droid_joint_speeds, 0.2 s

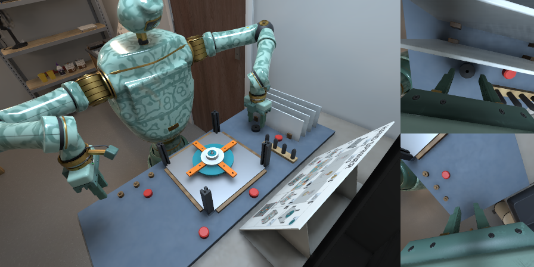R joints 129 76 -108 117 -119 117 -68, 422 -372 999, 0 1 -100, 94 -35 0, 30. L joints 114 60 -119 121 -118 85 -56, 429 278 863, 0 0 -100, 100 -2 1, 56. Torso joints 259. Base. Camera 893 -313 1452, -65 40 -65, 62 78 -13

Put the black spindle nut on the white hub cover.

[0.00, 0.00, 0.00, 0.00, 0.00, 0.00, 0.01, 0.73, -0.04, 0.00, -0.01, -0.02, -0.02, -0.04, 0.01, 0.49, 0.000, 0.000, 0.000, 0.00]
